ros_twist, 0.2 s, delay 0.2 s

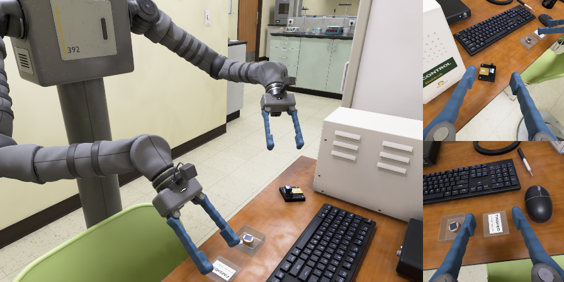R 709 -108 789, 77 4 -64, 6 -100 0, 75. L 639 273 877, 54 -53 -65, -70 -72 0, 70. Camera 998 -458 1232, -60 69 -40, 75 66 0

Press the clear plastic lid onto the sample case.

right_twist: {linear: {x: 0.005, y: -0.001, z: -0.036}, angular: {x: 0.00, y: 0.00, z: 0.00}}
right_gripper: {position: 0.075}
left_twist: {linear: {x: 0.000, y: 0.000, z: 0.000}, angular: {x: 0.00, y: 0.00, z: 0.00}}
left_gripper: {position: 0.070}
